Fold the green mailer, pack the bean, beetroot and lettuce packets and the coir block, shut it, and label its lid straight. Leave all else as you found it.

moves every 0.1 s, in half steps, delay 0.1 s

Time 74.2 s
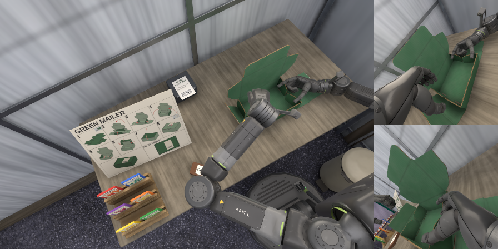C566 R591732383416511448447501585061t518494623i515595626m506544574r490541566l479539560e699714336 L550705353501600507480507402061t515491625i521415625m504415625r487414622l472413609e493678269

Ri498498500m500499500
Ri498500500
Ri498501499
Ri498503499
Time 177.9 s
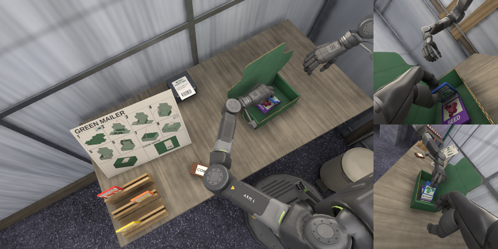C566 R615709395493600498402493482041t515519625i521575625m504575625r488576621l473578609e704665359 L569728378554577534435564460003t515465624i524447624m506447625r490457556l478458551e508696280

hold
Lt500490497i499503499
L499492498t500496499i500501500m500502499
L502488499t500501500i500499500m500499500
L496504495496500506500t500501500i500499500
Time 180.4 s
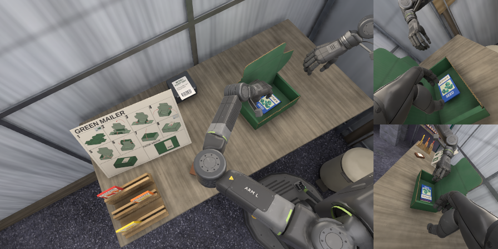C566 R615709395493600498402493482041t515519625i521575625m504575625r488576621l473578609e704665359 L558721371515598510417518448044t515483624i524424626m506424625r490460566l478461560e500666285

L499498498
hold
Li500499500
Lt500505501i500493501m500496501r500500503
Lt500515501i499483501m499487501r500500519l502503509
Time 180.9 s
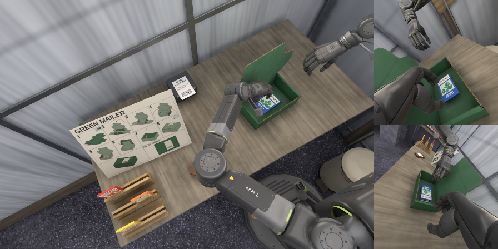C566 R615709395493600498402493482041t515519625i521575625m504575625r488576621l473578609e704665359 L558721371515599509416517448044t515483624i524424626m506424625r490460566l478461560e500666285

Lt500522500i498478500m498479501r498479547l500494533
L499498498t501522498i497481498m498478500r495447552l496465547
Lt500516497i498489498m499482499r497435534l492436533
Lt500509498i499493498r500453509l494444511
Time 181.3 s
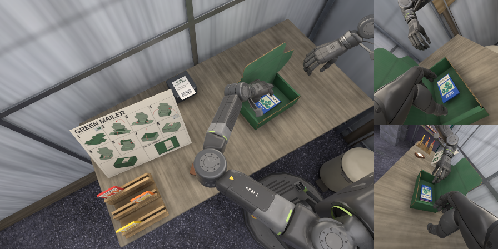C566 R615709395493600498402493482041t515519625i521575625m504575625r488576621l473578609e704665359 L558721371515599509416517448086t515503625i522402626m505404627r488442613l479456593e500666285

Lr502482499
Lr501493498l500490496
Li500499500r500496499l500495497
Ll500496498
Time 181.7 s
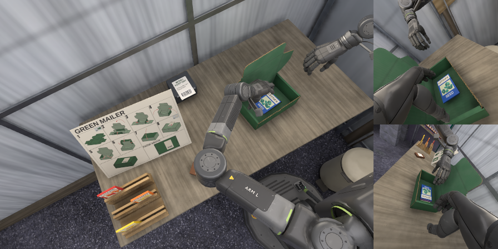C566 R615709395493600498402493482041t515519625i521575625m504575625r488576621l473578609e704665359 L558721371515598509416517448096t515512623i521395624m504394625r488396622l472400604e500666285

L489498487500498500500t500496501i500506501m500504500r500505500l500501500
L463498457498490501500t500495501i500505501m500505500e470486459
L438500432497482503500i500504501l500502501e451474425
L428498420497478503500t500494501i500502500m499500500l500501501e452478415
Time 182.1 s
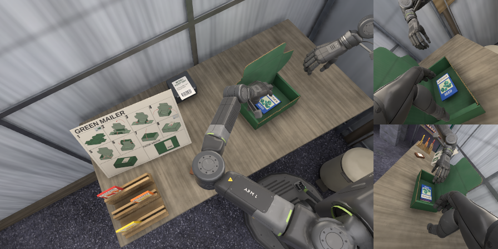C566 R615709395493600498402493482041t515519625i521575625m504575625r488576621l473578609e704665359 L555721368514599509418517445096t515509624i521399625m504397625r488398621l473399604e497665282

L428500418497480503500t500499500i500501500m500501500l500502501e456482409
L431500423495480504500e466484412
L431504423495480504500t500501500l499500500e471486410
L432498425495480504500m500501500e477484409
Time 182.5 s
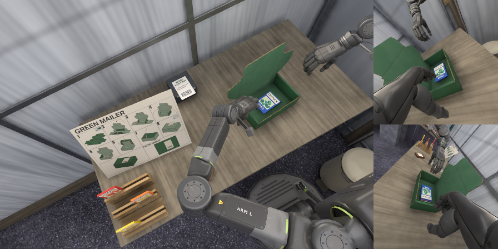C566 R615709394493600498402493482041t515519625i521575625m504575625r488576621l473578609e704665359 L540722351510599508427513433091t515506624i521401625m504399625r488399622l473401605e488661263

L431502421494480502500l500499500e482492405
L429500422494480502500e488494403
L431500421495480504500e495494405
L431500421495480504500e501494410
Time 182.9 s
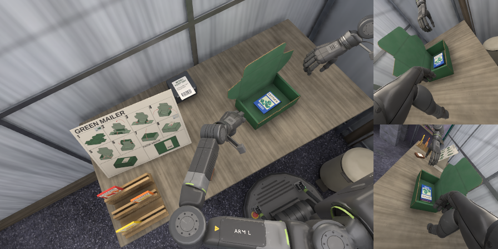C566 R615709395493600498402493482041t515519625i521575625m504575625r488576621l473578609e704665359 L525722336507600507437510423091t515506624i521400625m504400625r488399622l472399604e484658243

L431500423495480504500
L432500425495480504500
L432498425495480504500
L434502425495480504500
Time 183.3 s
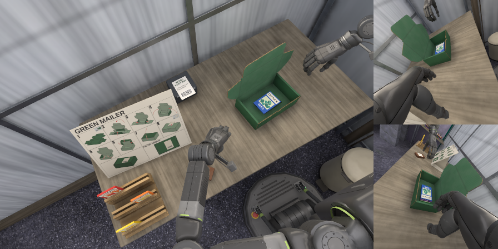C566 R615709395493600498402493482041t515519625i521575625m504575625r488576621l473578609e704665359 L510722319504600504450506414091t515506624i521400625m504400625r488399622l472400605e485658223

L438510430495480504500
L447524439497484503500
L458542453497486503500
L468562466496490501500
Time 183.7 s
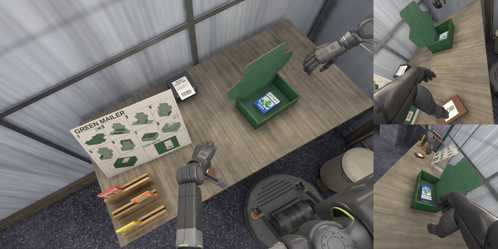C566 R615708394493600498402493482041t515519625i521575625m504575625r488576621l473578609e704665359 L497725305501600502462502408091t515506624i521400625m504400625r488399622l472400605e490658208

L481562479498492501500
L490538488
hold
hold
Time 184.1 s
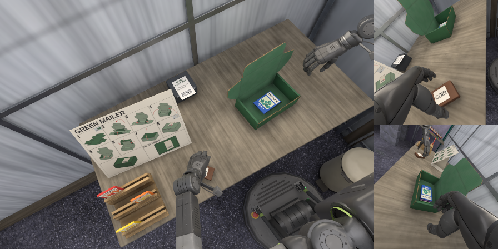C566 R615708394493600498402493482041t515519625i521575625m504575625r488576621l473578609e704665359 L492736299501600500467501405091t515506624i521400625m504400625r488399622l472400605e490659206

hold
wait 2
L503496503
hold
hold
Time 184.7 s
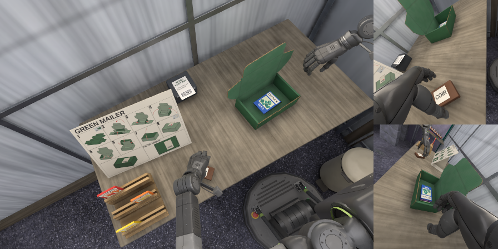C566 R615708394493600498402493482041t515519625i521575625m504575625r488576621l473578609e704665359 L492736300501600501467501405091t515506624i521400625m504400625r488399622l472400605e490659206

hold
L500520500t500495500i500505500m500504500r500505500l500503502
L500540500t500490500i500510500m500510500r500510500l500508504
L500550500t500488500i500512500m500512500r500512500l500509504
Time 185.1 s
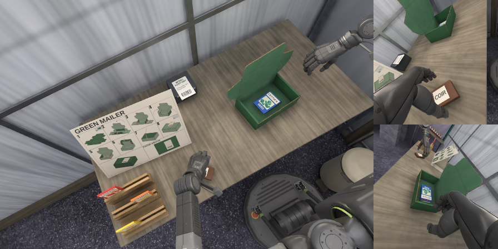C566 R615708394493600498402493482041t515519625i521575625m504575625r488576621l473578609e704665359 L492739300501600500467501405086t515503625i521404625m504402625r488402622l472402605e490659207

L501544502t500489500i500512500m500512500r500512500l500508503
L500528500t500489500i500512500m500512500r500512500l500510501
Lt500489500i500512500m500512500r500512500l500513501
Lt500490500i500512500m500512500r500512500l500511500
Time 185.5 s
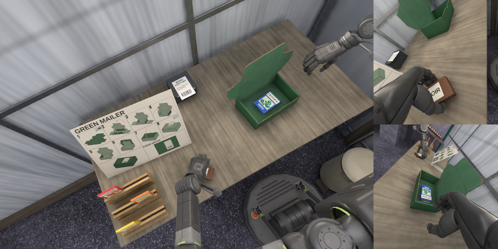C566 R615708394493600498402493482041t515519625i521575625m504575625r488576621l473578609e704665359 L492747300501600501467501405057t515490625i521419625m504417625r488417622l472415609e489661211

Lt500501500i500505500m500512500r500512500l500511500
Lt500497500i500501500m500499500r499500500l500504500
Lt500488499i500503499m500499499r500501500
Lt500479498i500505499m500498499
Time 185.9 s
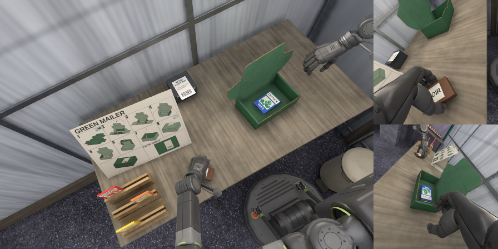C566 R615708394493600498402493482041t515519625i521575625m504575625r488576621l473578609e704665359 L492747300501600501467501405052t516491625i521424626m504424626r487425622l472426609e489661211

Lt500480498i500507499m500502499
Lt500480497i500510498m500506499l500502500
L503494501t499481497i500511498
L503478501l501501500
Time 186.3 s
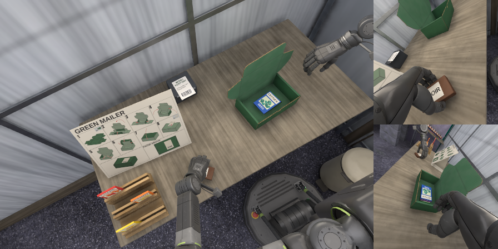C566 R615708394493600498402493482041t515519625i521575625m504575625r488576621l473578609e704665359 L492747300501600500467501405050t516488625i521423625m504423625r487423622l472425609e489661211

L500456500l501501500
L500424500
L502404499
L502430499
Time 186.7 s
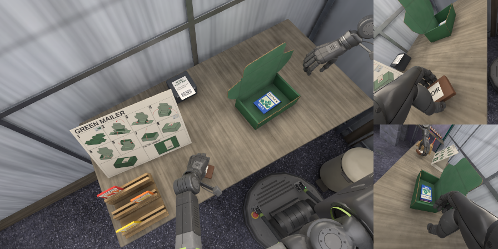C566 R615708394493600498402493482041t515519625i521575625m504575625r488576621l473578609e704665359 L492735300500600501467501405050t516488624i521423625m504423625r487423622l473426609e490659207

L502472499
L502496499498500501500
L500500500
hold
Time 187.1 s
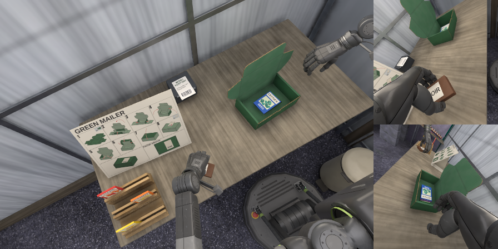C566 R615708394493600498402493482041t515519625i521575625m504575625r488576621l473578609e704665359 L492729300500600500467500405050t516488624i521423625m504423625r487423622l473426609e491659205

L516496518500506500500
L544490547500514500500r501503499l499500500
L567484571500522500500e473500572
L571484578500524500500e474494584
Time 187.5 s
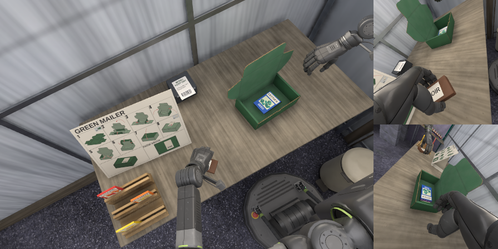C566 R615708394493600498402493482041t515519625i521575625m504575625r488576621l473578609e704665359 L497729306500600500461500408050t516488624i521423625m504423625r488423622l472426609e489659209

L571482578501526502500e479492591
L570484574500524500500e484496589
L570484574502524499500e490498593
L570484574502524499500e495496596
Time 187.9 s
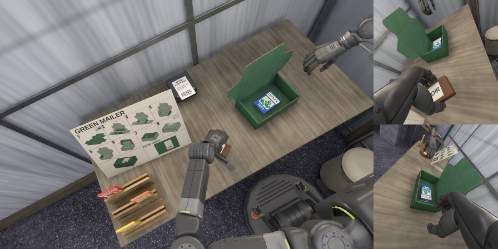C566 R615708395493600498402493482041t515519625i521575625m504575625r488576621l473578609e704665359 L512726322500600500445500416050t516488624i521423625m504423625r488423622l472426609e485658227

L571484576502524499500e502492604
L570484574500524500500e508494604
Re500498500 L570482574500524500500
L572484574500524500500e523504600
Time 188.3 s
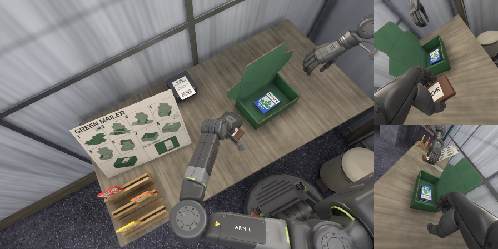C566 R615709395493600498402493482041t515519625i521575625m504575625r488576621l473578609e704666359 L527723339500600499431500427050t516488624i521423625m504423625r488423622l472426609e485657249

L572482574502524499500e529506598
L572492569502520499500e535508596
L576492568502518499500e540504592
L580490565503512501500
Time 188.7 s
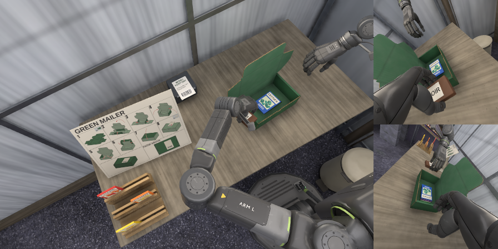C566 R615709395493600498402493482041t515519625i521575625m504575625r488576621l473578609e704665359 L542721354500600499420500440050t515488624i521423625m504423625r488423622l472426609e491657270

L584498559503508501500
L583502555502508499500
L580510554t498481497i499510499l500501500e557510574
L575522550500504500500e560514569
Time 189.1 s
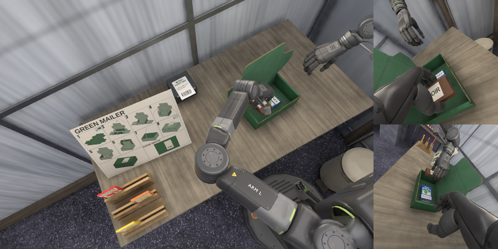C566 R615709395493600498402493482041t515519625i521575625m504575625r488576621l473578609e704665359 L559721368500600500416500445050t515488624i521423625m504423625r488423622l472426609e501658287

L560538542500504500500e552524553
L543560530e547540542
L528568521
L514560510
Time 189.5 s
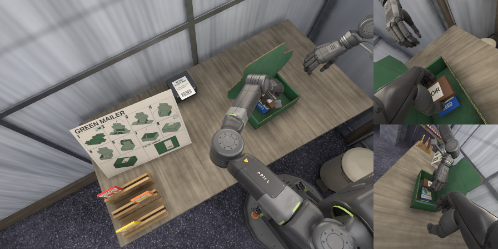C566 R615709395493600498402493482041t515519625i521575625m504575625r488576621l473578609e704665359 L571731376500600499415500447050t514488624i521423625m504423625r488423622l472426609e512663299

L505546503
L502530499
L499518498503500501500
hold
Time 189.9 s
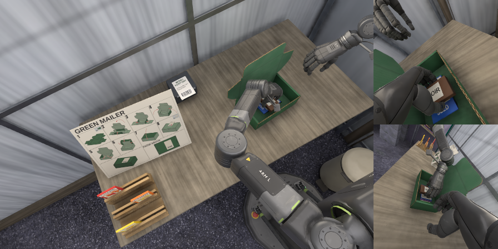C566 R615709395493600498402493481041t515519625i521575625m504575625r488576621l473578609e704665359 L573741378500600500415500447050t514488624i521423625m504423625r488423622l472426609e516671301

hold
L499500496
Lt500481498r500502499
Lt500486498i500507499m500504499
Lt500495500i500503500m500501500r500501500
Lt500501500i500499500m500499500r500500501l500499500
Lt500501500i500498500m500498500r500499500l500498500
Lt500501500i500498500m500498500r500498500l500497500
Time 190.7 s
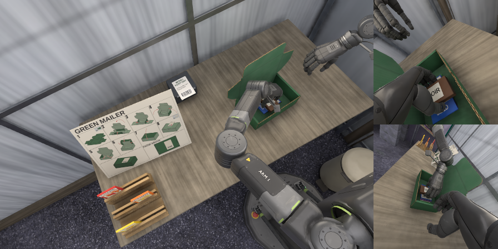C566 R615709395493600498402493482041t515519625i521575625m504575625r488576621l473578609e704665359 L573741378500600501415500447053t515490624i521422625m504422625r488422622l472425609e516671301

Lt500502500i500497500m500497500r500497500l500497500
Lt500505500i500492500m500492500r500492500l500493500
Lt500509500i500485500m500486500r500488500l500484498
Lt500507500i500483500m500484500r500489500l500485498
Lt500504500i500487499m500487500
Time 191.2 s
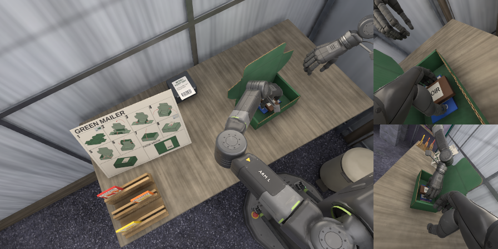C566 R615709395493600498402493482041t515519625i521575625m504575625r488576621l473578609e704665359 L572741377500600500415500447074t515498625i521408626m504410625r488410622l472409608e516671301

Li500498499m500491499
Li500504500
L499494498t501499500m501500500
L499472498m500505501
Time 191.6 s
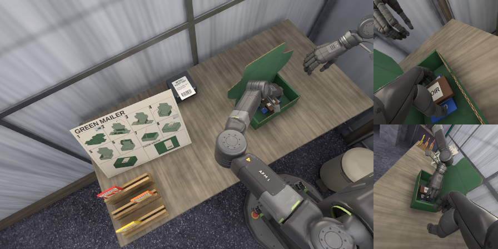C566 R615709395493600498402493482041t515519625i521575625m504575625r488576621l473578609e704665359 L573741377500600500415500447080t514499624i521406625m504401624r488408622l472406608e516671301

L499444496500498500500m500506501e492462501
L502414493500484500500e481434493
L505404490500472500500e480418490
L505434490499478498500m500501500
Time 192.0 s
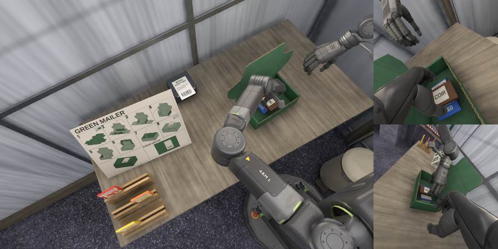C566 R615709395493600498402493482041t515519625i521575625m504575625r488576621l473578609e704665359 L573728377500600500419500441076t515498624i521408625m504407625r488408622l472406608e514663300

L503472495
hold
hold
hold
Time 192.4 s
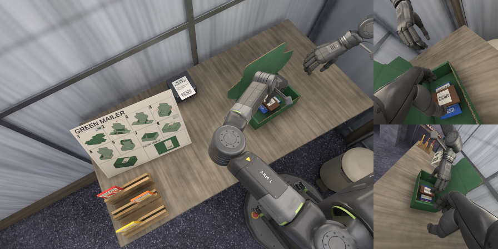C566 R615709395493600498402493482041t515519625i521575625m504575625r488576621l473578609e704665359 L574723376500600500423500436075t515498624i521408625m504408625r488408622l472406608e512656299

hold
hold
L498498492
hold
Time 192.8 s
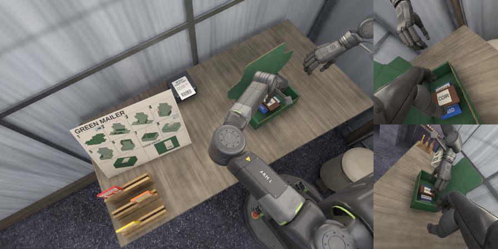C566 R615709395493600498402493482041t515519625i521575625m504575625r488576621l473578609e704665359 L574723376500600500423500436075t515498624i521408625m504408625r488408622l472406608e512656299

hold
hold
R490500488496514499500t500503500i500497500m500497500r500497500l500497500 L491476492503486495500t500497500i500503500m500503500r500502500l500508502
R478502478489530497500t500505500i500495500m500495500r500495500l500495500 L483454487503472491500t500492500i500508500m500508500r500507500l500513502
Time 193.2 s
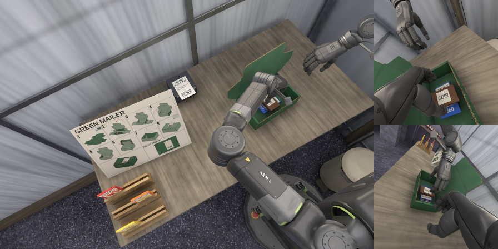C566 R615709395493600498402493483041t515519625i521575625m504575625r488576621l473577609e704665359 L573723376501600500424500435075t515498624i521408625m504408625r488408622l472407608e512656299

R474504471487536498500i500495500m500495500l500495500 L478444484502466487500t500488500i500512500m500512500r500511500l500516501
R474504471487536498500t500502500i500499500m500498500r500496500l500496500 L479446481501464485500t500489500i500512500m500512500r500511500l500512500e478448469
R475504474487536498500t500507498i500496499m500498499 L480446483501464485500t500490500i500512500m500512500r500512500l500510500e479446467
R476504476487536498500t500502500i500498500m500498500 L482444485502466487500t500490500i500512500m500512500r500512500l500505500
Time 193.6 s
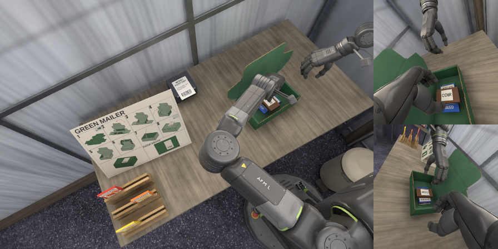C566 R610710389494599490401495509032t515523625i521570625m504570625r488570621l473572609e706665358 L569712373510599503443508418050t515486625i521421625m504421625r488419622l472424609e506647292

R476504476489536497500t500504499i500497499 L482446485500466487500t500491500i500505500m500505500r500505500l500503500
R474506472486536496500t501509498i500495499m500497499 L480446483501464485500t500497500i500505500m500505500r500506500l500501500
R474504472486536496500t500499500i500501500m500499500 L479446481501464485500t500496500
R474504472487536498500i500502501 L481446481502466487500t500498500m500502500
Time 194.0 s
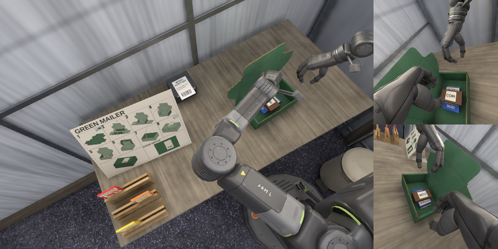C566 R604712383492598481407500537020t516531623i521565624m504567625r488569621l473571609e705664359 L565699370520598509469515406032t515478625i521431625m504430626r488430622l472429609e501635283

R474504472487536498500m500501501e489490506 L482446483500466487500t500490498i500505499m500503499e492466469
R477506474487536498500 L482446485500464487500t500498500i500501500m500501500e490470468
R477504474487536498500 L482448485501464485500e490478468
R477504474486538496500 L480448483501466485500
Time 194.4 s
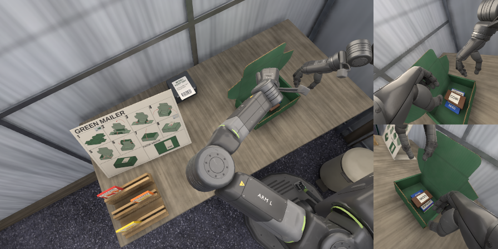C566 R600713379488596475418505557028t515525624i521569625m504568625r488569621l473571609e703662360 L562689367525596514492517402024t515472624i521433625m504432625r488431622l472429609e500630278

R474506472486538496500 L481448485502466487500
R475506474487536498500 L482448489505466490500
R474512472489534497500 L480454502511470494500
R473518473489532497500 L478458516516472499500
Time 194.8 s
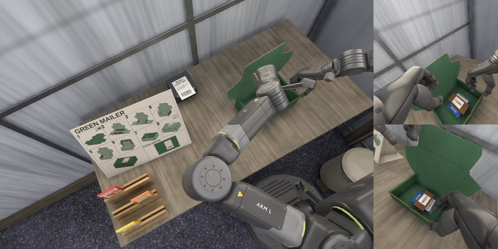C566 R594715373482594469438514578028t515525624i521569625m504568626r488569621l473571609e697664363 L558678366528592526520521404027t515474625i521432625m504432625r488431622l472429609e497627271

R465538469491522499500 L478462528521474502500
R461554469496512499500 L476466537527476504500
R472540479 L475468540528476508500e506506519
R489514491500502500500 L475468540528476508500e510506524
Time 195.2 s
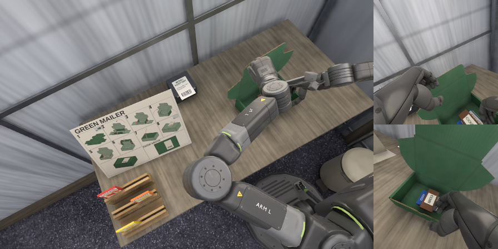C566 R587723367480592467447518583028t515525624i521569625m504568626r488569621l473571609e690668365 L553671373521587544534535413027t515474625i521432625m504432625r488431622l472429609e498628272

R501498497 L477474539525478505500e510508526
L477484539518482503500
L475504540506488498500
L476520537494494496500
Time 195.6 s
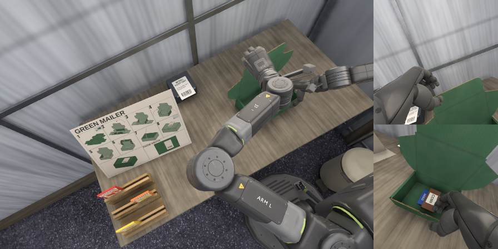C566 R587724367480592468448518583028t515525624i521569625m504568626r488569621l473571609e689669365 L547667382511580558545549425027t515474625i521432625m504432625r488431622l472429609e500630277

R499498498 L483518524494496496500
L494506506497498499500
L501498497
hold
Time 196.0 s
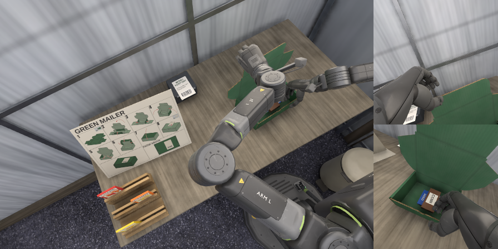C566 R586724367480592467448518583028t515525624i521569625m504568626r488569621l473571609e689669365 L544670387511582556547545424027t515474625i521432625m504432625r488431622l472429609e501632280

hold
hold
hold
hold
